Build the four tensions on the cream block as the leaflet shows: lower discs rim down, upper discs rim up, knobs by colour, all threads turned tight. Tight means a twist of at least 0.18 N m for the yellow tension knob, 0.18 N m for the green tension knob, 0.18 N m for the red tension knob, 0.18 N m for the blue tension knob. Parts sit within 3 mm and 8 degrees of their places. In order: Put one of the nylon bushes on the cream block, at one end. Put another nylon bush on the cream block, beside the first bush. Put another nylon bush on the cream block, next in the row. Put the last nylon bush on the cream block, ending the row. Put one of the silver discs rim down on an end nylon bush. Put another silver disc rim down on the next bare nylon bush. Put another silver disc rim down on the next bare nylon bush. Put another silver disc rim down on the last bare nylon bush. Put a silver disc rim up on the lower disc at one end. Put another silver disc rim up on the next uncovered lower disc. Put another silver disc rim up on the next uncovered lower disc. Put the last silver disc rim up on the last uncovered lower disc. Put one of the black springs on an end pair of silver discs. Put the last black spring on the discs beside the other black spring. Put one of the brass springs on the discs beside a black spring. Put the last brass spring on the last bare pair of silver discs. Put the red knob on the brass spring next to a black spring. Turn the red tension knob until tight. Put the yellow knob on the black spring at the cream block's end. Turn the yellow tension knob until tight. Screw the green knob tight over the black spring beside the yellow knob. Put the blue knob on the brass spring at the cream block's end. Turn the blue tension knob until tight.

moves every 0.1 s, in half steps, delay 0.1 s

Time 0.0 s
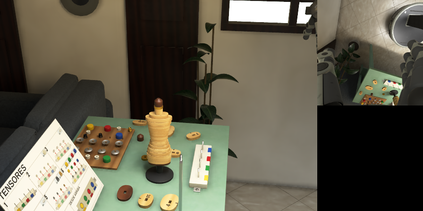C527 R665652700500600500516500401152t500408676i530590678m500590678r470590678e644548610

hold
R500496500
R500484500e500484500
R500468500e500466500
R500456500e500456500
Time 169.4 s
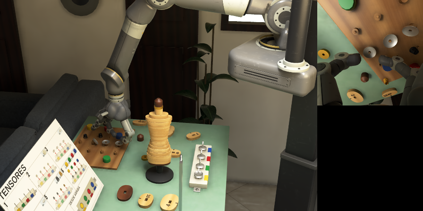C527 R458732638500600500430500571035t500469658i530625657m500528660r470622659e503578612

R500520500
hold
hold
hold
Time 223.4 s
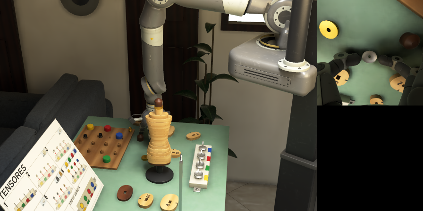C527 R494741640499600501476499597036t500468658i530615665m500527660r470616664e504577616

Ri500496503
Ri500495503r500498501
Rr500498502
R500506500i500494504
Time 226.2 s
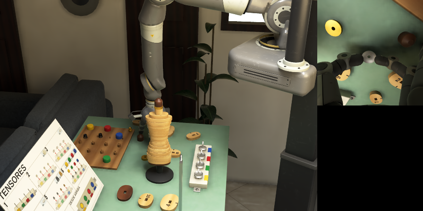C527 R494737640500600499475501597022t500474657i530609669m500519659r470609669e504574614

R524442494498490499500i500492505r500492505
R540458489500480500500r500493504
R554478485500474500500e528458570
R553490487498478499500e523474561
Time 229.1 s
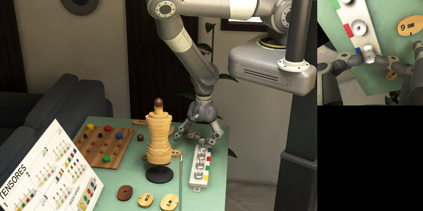C527 R541727626500600499415500553022t500474658i530600675m500519659r470598675e504577584

R501510498
R500510500
R500510500
R500510500
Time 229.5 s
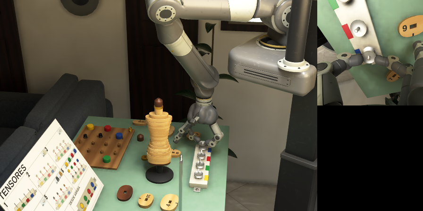C527 R541730626500600500415500553022t500474657i530600675m500519659r470598675e504580582

R500510500
R500510500
R500510500
R500506500
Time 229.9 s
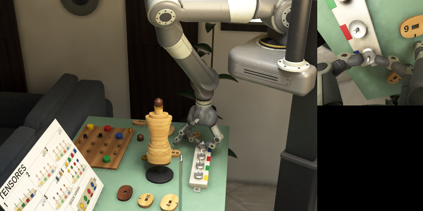C527 R541732626500600500415500553022t500474658i530600675m500519659r470598675e504583582

R500502500
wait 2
Rt500502499m500498499r500499500
Rt500501500m500499500r500499500
Rt500499500m500501500r500501500
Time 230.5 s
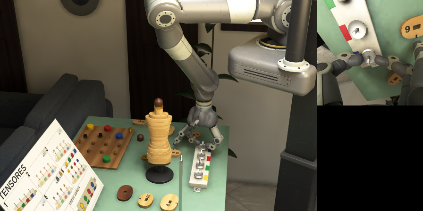C527 R541733626500600500415500553022t500474658i530600675m500519659r470597675e504584582

Rt500497500m500503500r500501500
Rt500495500m500504500
Rt500494500i500506497m500507500r500506497
Rt500497500i500514491m500507500r500514491
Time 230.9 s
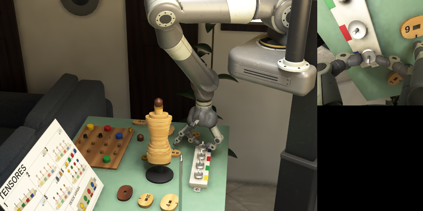C527 R541733626500600500415500553027t500471658i530600675m500522659r470599675e504584582

Ri500514491r500519487
Ri500511493m500503500r500517488
Ri500511491m500501501r500514490
Ri500509493r500508493
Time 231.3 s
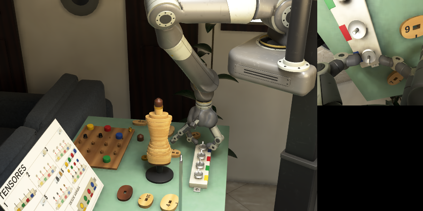C527 R541733626500600500415500553036t500469657i530616665m500528659r470618663e504584582

Ri500505496r500504496
Ri500503497r500503497
Ri500505496
R500494500i500505496r500505496
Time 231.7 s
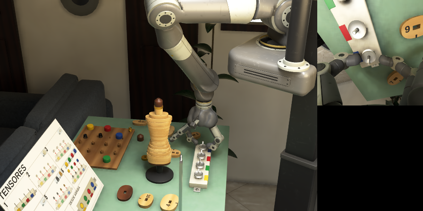C527 R541733626500600500415500553036t500469658i530620661m500528660r470620661e504584582

R500478500r500505496
R495462502500498500500e504452512
R480448508500494500500r500501499e508430518
R456446516498488499500i500502498r500501499
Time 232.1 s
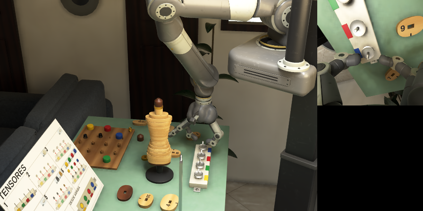C527 R540727626499600500415499552036t500469658i530623658m500528660r470624658e504578583

R430456524499480497500
R410468531501476498500
R401476532500474500500
R399480532500472500500
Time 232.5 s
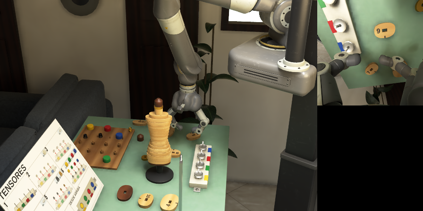C527 R524718632500600500407500538036t500469658i530623659m500528660r470623658e507562590

R397482531500472500500
R398482529500474500500
R396482529500474500500
R398484525500474500500e494518476
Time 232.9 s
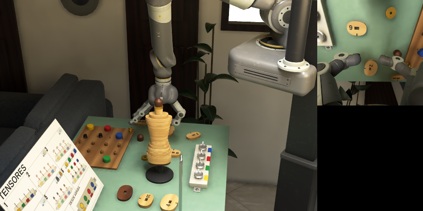C527 R501714639500600500402500518036t500469658i530623659m500528660r470623658e509555597

R398484523500472500500
R398484523502472501500
R398484523501474503500
R399482521499474502500e489532502
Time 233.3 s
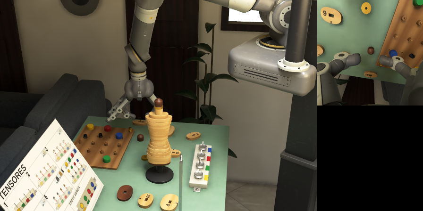C527 R478710644501600500400501496036t500469658i530623659m500528660r470623658e507560594

R397484520500474500500e487538506
R395484520500474500500e488540515
R396484522499474502500e489542526
R397484520499472502500e489546530
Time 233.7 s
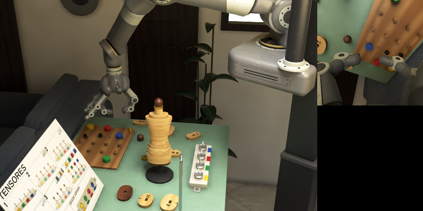C527 R455706649501600500403501476036t500469658i530623659m500528660r470623658e504569595

R397484520501472503500e487554536
R400486519501474503500e493554544
R413492518499478504500e494560547
R424496517499482504500
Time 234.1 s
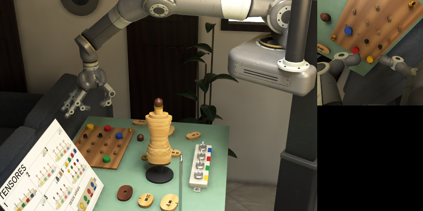C527 R432703653501600500410501457036t500469658i530623659m500528660r470623658e502581604

R441504511499486502500
R459512507499490502500
R479510505
R493502502501498504500
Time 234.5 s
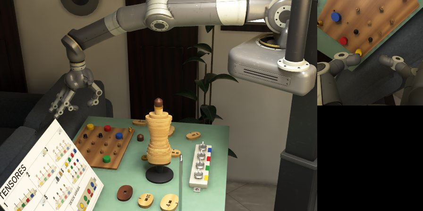C527 R421705655501600500414501448036t500469658i530623659m500528660r470623658e502596614

R498498499
hold
R500502500
R500508500
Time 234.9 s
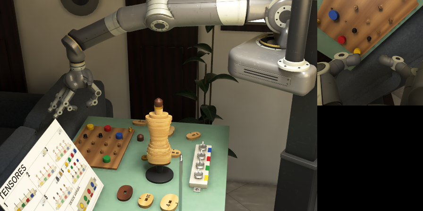C527 R421704655500600500415500448036t500469658i530623659m500528660r470623658e502596614

R500520500e501522503
R502528501e499532502
Re499514502
R500504500500500500500e499502504
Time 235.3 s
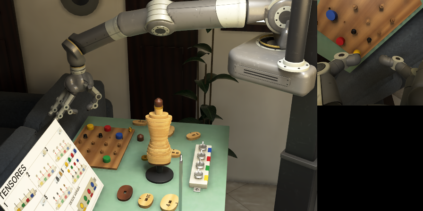C527 R421709655500600500415500448036t500469658i530623659m500528660r470623658e502600615

R499514502e499516504
R502536501e500536500
R500534500e499534497
R498532499e500534500
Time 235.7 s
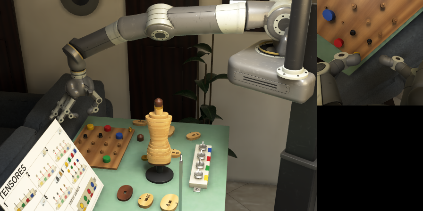C527 R421714655500600500415500448036t500469658i530623659m500528660r470623658e502604615

R500536500e500538500
R500542500e500542500
R500542500e500542500
R500536500e500536500
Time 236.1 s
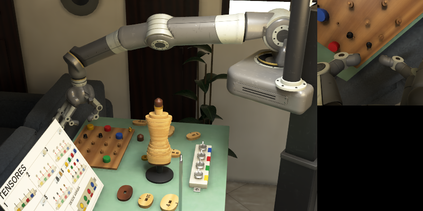C527 R421723655500600500415500448036t500469658i530623659m500528660r470623658e502613615

R500534500e499538497
R502532501e499532497
R500520500e499522497
hold
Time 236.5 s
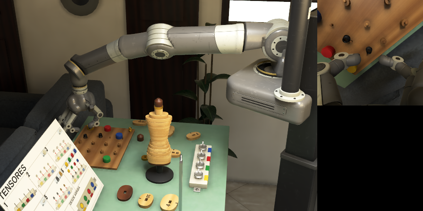C527 R421730655500600500415500448036t500469658i530623659m500528660r470623658e502621615

hold
hold
hold
hold
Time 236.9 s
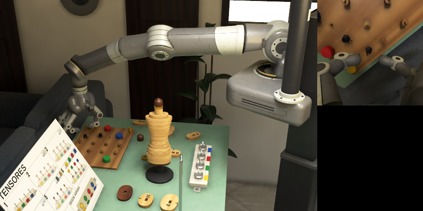C527 R421730655500600500415500448036t500469658i530623659m500528660r470623658e502622614

R502516501t500505500i500502498m500495500
R504532501
R504538501
R502534501t500500499m500498499r500501499
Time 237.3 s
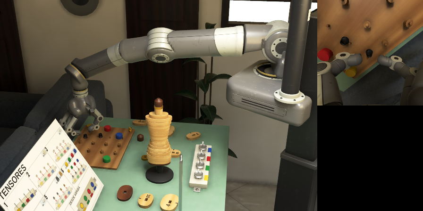C527 R421735655500600500415500448029t500472658i530622659m500525660r470623658e502625615

R500520500t500504498i500500499m500492496r500499501
Rt500499500i500503497m500498499r500501499
Rt500503499i500501499m500492497r500499500
Rt500500501i500505496m500503502r500502498
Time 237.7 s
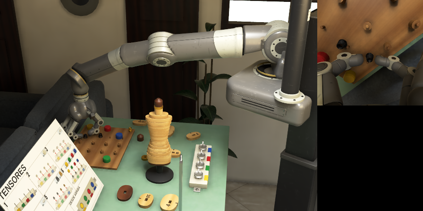C527 R421738655500600500415500448022t500474657i530620661m500520658r470622659e503629617

R500500500t500503501m500499502
Rt500504501m500498502
Rt500505500i500502498
Rt500505500m500495500
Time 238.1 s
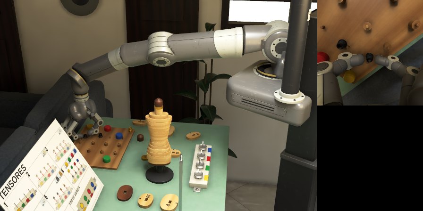C527 R421738655500600500415500448018t500477658i530624658m500518660r470621660e503629617

R500500500t500505500m500496500
Rm500496500
Rt500504500m500495500
Rt500500499i500499500m500498499
Rt500501498i500494505m500496497r500499500
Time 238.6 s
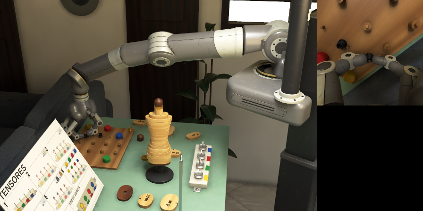C527 R421738655500600500415500448009t500481658i530624657m500514660r470621660e503629617

Ri500493506r500495504
Rt500503499i500492506m500495498r500494505
Ri500492506r500496503
Ri500492506r500498502
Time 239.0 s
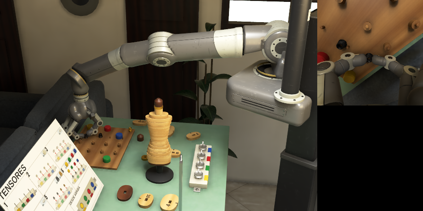C527 R421738655500600500415500448009t500481657i530616664m500513659r470614666e503629617

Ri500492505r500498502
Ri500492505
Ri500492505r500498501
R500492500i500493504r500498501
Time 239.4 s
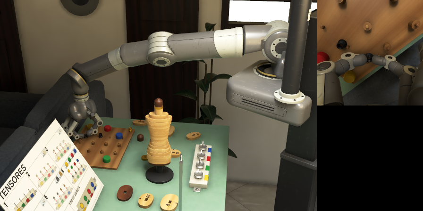C527 R421738655500600500415500448009t500481658i530607670m500513660r470611668e503629617

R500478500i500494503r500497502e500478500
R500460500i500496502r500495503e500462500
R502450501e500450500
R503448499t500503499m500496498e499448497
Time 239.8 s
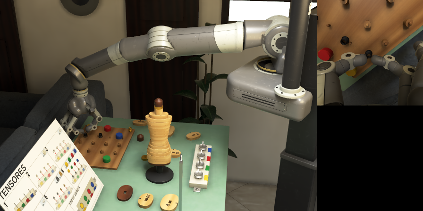C527 R421732655500600500415500448005t500482657i530600673m500511659r470608670e503624617

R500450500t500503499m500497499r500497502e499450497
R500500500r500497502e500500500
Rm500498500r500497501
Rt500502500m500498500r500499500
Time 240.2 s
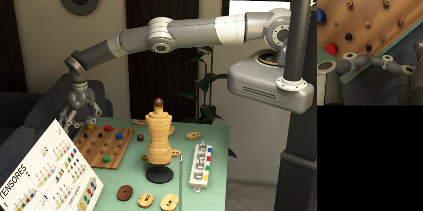C527 R422728655500600500415500448000t500485656i530600674m500507658r470604672e503616616

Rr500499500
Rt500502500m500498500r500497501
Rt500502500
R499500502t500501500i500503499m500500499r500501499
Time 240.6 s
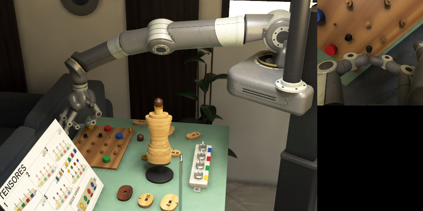C527 R421727655500600500415500448000t500486657i530600674m500507658r470601673e503618616

R502500505t500495501i500513493m500507501r500513493
Rt500490501i500516490m500514502r500516490
Rt500489501i500516489m500515502r500519487
Ri500512491r500514489
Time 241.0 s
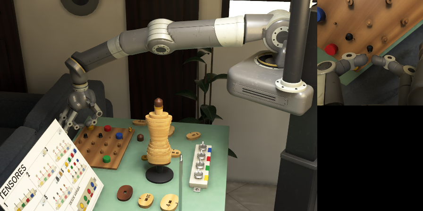C527 R422727656500600500415500448010t500481658i530613667m500515660r470612667e503618617

Ri500510492r500510492
hold
hold
hold
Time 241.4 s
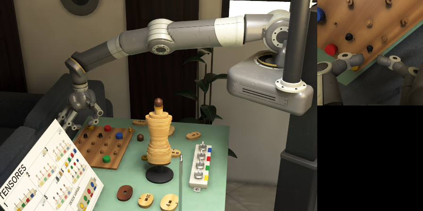C527 R421727656500600500415500448024t500475658i530624657m500523660r470624657e503618617

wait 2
R500504500
R500518500e500520500
R502536501e500536500
R502546501e501544503
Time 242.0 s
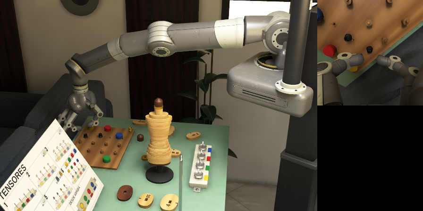C527 R422730656500600500415500448025t500475658i530624657m500523660r470624657e503620617

R499540502e501540504
R499532502e500532500
R500518500e496520492
Re498504493
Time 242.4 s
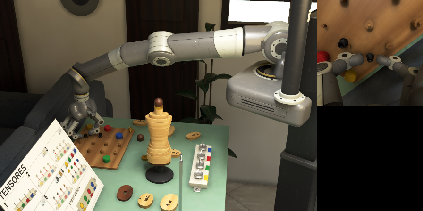C527 R422739656500600500415500448025t500475658i530624657m500523660r470624657e503629617

hold
hold
hold
hold
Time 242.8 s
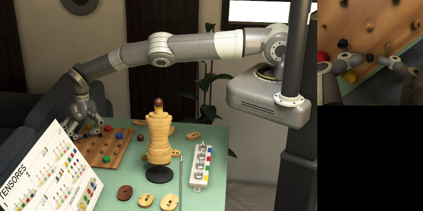C527 R422739656500600500415500448025t500475658i530624657m500523660r470624657e503629616

Rt500506500m500495500
hold
Rt500506500m500495500
Rt500504500m500495500
R500500500t500503500m500495500
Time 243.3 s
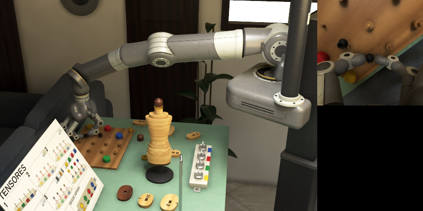C527 R422739656500600500415500448016t500480658i530624657m500519660r470624657e503629616

Rt500503500m500495500
Rt500499499m500499499
Rt500501498i500498501m500497497r500497502
Ri500494505m500496497r500493506
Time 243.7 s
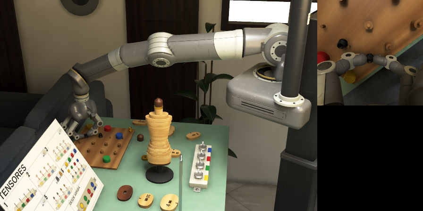C527 R422739656500600500415500448011t500481658i530624657m500516661r470624657e503629617

Rt500503499i500492507m500495498r500493506
Ri500492506r500492506
Ri500492506r500492506
Rt500503499i500493505r500492506
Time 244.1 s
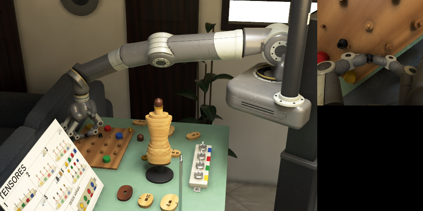C527 R422739656500600500415500448010t500481658i530616665m500515660r470616664e503629617

Ri500492505m500495498r500492505
Ri500492505r500492505
R500496500
R500486500i500494503r500493504e499486502
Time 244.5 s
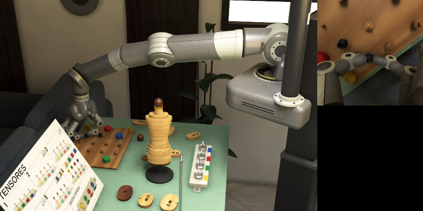C527 R422739656500600500415500448009t500482658i530607670m500515660r470606670e503629617

R500470500e500472500
R500456500i500495502e500458500
R501448498e498450499
R500448500e499448497
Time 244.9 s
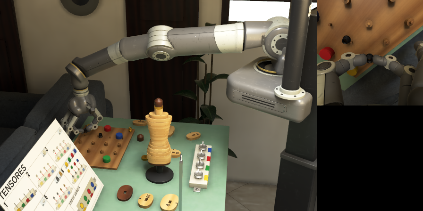C527 R422731656500600500415500448009t500482658i530601673m500515660r470601673e503623616

R500458500e500458500
R502462501e500462500
R502460501e500460500
R500456500e500458500
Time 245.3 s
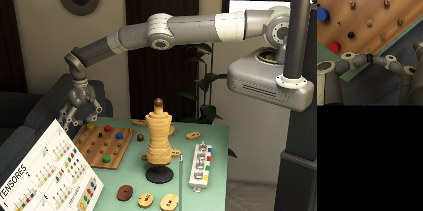C527 R422721656500600500415500448009t500482658i530600673m500515660r470601674e502613616

R500460500e501462503
R500464500e501464503
R500472500e501472504
R500484500e501484503
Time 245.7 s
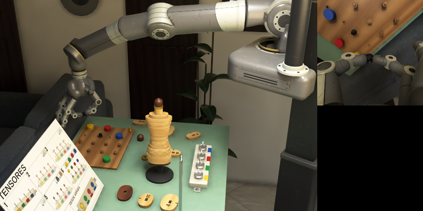C527 R422713656500600500415500448009t500482658i530600673m500515660r470601674e503604616

hold
hold
hold
hold
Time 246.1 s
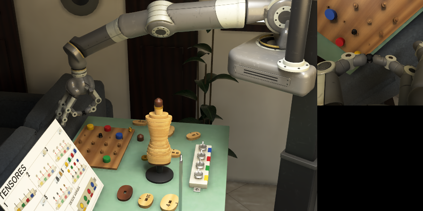C527 R422712656500600500415500448009t500482658i530600673m500515660r470601674e503602617

R517498500500494500500
R537498498500488500500
R554494496500484500500
R567494497500480500500
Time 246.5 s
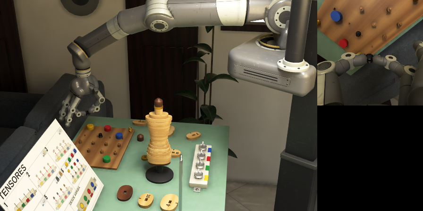C527 R427712656500600500418500443009t500482658i530600673m500515660r470601674e502596614

R580494495500476500500
R593496495501474498500e508420477
R603496492501470498500e513420488
R608496490501470498500e517422500
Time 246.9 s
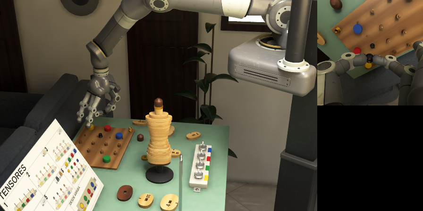C527 R446711655499600500431499428009t500482658i530600673m500515660r470601674e503578608

R609494492499470497500e521426514
R609496492499468497500e522434521
R608496490501470498500
R608496488501470498500
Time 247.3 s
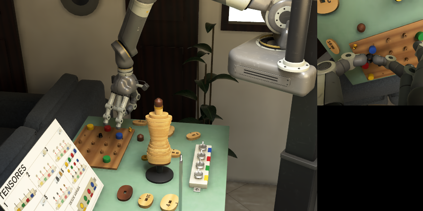C527 R470710653499600500450500413009t500482658i530600673m500515660r470601674e507561611

R607496487499470497500
R605498485499472497500
R605498480499472497500
R605498474499474497500
